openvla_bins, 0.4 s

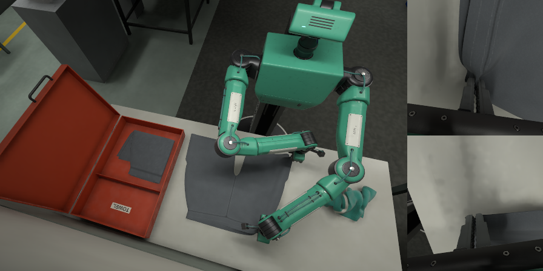R 484 120 1127, 8 46 89, -26 87 -43, 4. L 276 454 998, 8 45 89, 26 -87 42, 5. Base. Camera 1944, -4 -45 -89

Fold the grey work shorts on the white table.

111 110 100 127 134 127 13 123 120 114 127 133 125 0 128 128 128
